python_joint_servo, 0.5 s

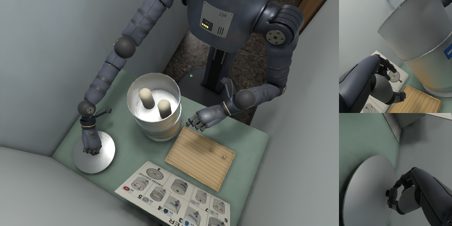R joints 60 15 -40 32 71 -39 -91, 802 -222 65, 57 -23 -79, 37 93 0, 14, tips 16 26 124, 16 67 125, 6 44 65, -9 40 58, -21 41 53. L joints -2 21 -4 137 39 -63 -9, 459 131 187, 42 -29 -86, -71 49 -50, 36, tips 15 -12 125, 15 -81 126, 7 -44 74, -10 -41 66, -21 -39 60. Torso joints 686. Base. Camera 695 224 995, -25 -24 -94, -56 82 -6
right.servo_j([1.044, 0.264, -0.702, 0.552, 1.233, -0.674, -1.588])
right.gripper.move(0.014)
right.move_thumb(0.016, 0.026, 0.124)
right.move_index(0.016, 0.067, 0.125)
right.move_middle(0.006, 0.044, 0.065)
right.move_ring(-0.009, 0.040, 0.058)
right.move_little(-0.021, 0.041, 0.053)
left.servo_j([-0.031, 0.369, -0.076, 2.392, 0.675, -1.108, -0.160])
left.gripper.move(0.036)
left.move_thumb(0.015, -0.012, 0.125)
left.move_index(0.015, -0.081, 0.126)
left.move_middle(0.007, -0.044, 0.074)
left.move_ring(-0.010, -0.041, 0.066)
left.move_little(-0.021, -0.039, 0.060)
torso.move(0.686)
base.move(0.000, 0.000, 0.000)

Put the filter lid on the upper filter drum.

right.servo_j([1.108, 0.398, -0.766, 0.983, 0.986, -0.899, -1.068])
right.gripper.move(0.000)
right.move_thumb(0.017, 0.045, 0.119)
right.move_index(0.017, 0.049, 0.119)
right.move_middle(0.006, 0.045, 0.062)
right.move_ring(-0.010, 0.042, 0.057)
right.move_little(-0.021, 0.042, 0.051)
left.servo_j([-0.032, 0.370, -0.075, 2.393, 0.675, -1.107, -0.160])
left.move_index(0.015, -0.082, 0.126)
